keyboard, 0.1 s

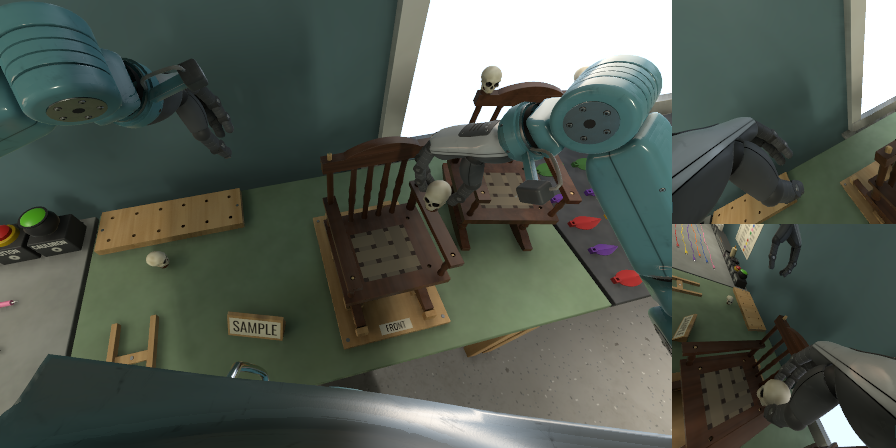R 160 376 311, 0 100 0, -73 0 69, 31, tips 15 23 124, 24 69 125, 6 69 125. L -168 318 361, 33 94 9, 25 0 -97, 34, tips 15 -23 124, 24 -71 126, 7 -71 125. Base. Camera 1460, 0 84 55, 100 0 0

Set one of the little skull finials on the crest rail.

R> a12 r8 w3 q4 x15
